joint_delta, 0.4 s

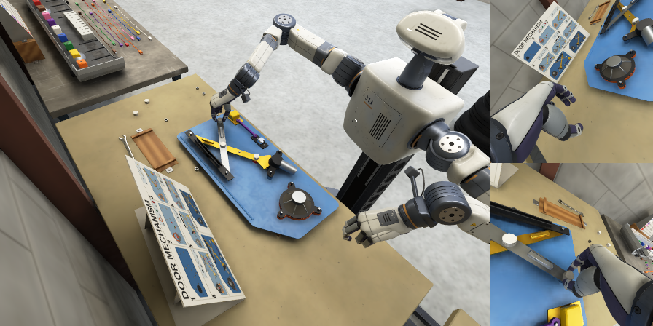R joints 115 72 -121 114 59 -63 69, 548 -377 62, 1 0 -100, 95 -31 1, 6, tips 16 32 124, 16 62 126, 7 45 63, -10 43 56, -22 42 51. L joints 60 87 -40 131 90 -71 21, 421 299 162, 0 -1 -100, -91 42 0, 47, tips 15 -16 124, 24 -78 125, 6 -78 125, -10 -41 66, -21 -39 60. Torso joints 617. Base. Camera 873 427 826, -32 -55 -77, -90 44 6

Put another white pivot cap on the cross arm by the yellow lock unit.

R497500500500497502502494t501510497i501490497m500500500r500500500l501499500 L500500500500500500500499t500500500i500500500m500500500r500500500l500500500 B500500500
